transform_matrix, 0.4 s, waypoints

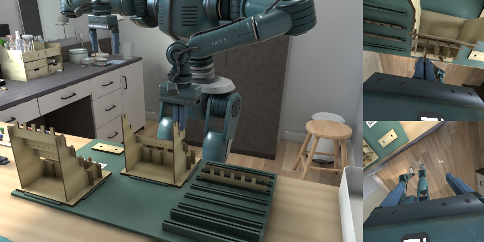R 298 -199 312, 1 0 -100, 0 -100 0, 110. L 390 222 142, 0 0 -100, 20 -98 0, 3. Base. Camera 1035 727 487, -73 -57 -38, -61 79 -1
right matrix: 1.000 0.001 0.005 0.298 0.001 -1.000 -0.002 -0.199 0.005 0.002 -1.000 0.312; gripper: 0.110
left matrix: 0.979 0.203 0.001 0.390 0.203 -0.979 0.001 0.222 0.001 0.000 -1.000 0.142; gripper: 0.003
base: 0.000 0.000 0.000

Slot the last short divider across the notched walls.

right matrix: 1.000 0.001 0.005 0.298 0.001 -1.000 -0.001 -0.199 0.005 0.001 -1.000 0.312
left matrix: 0.965 0.264 0.008 0.404 0.263 -0.965 0.004 0.217 0.009 -0.002 -1.000 0.124; gripper: 0.000
